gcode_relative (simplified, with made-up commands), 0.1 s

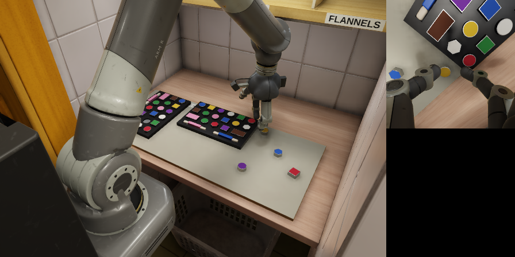R 599 -101 66, 1 1 -100, 78 63 2, 33, tips 0 -29 176, 30 125 157, 0 27 178, -30 124 157. Camera -145 -361 647, 64 45 -63, 55 -83 -4

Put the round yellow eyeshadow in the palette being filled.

G91 G1 X1.5 Y-5.9 Z-2.4 A-0.1 B0.2 C-0.4 S33.0
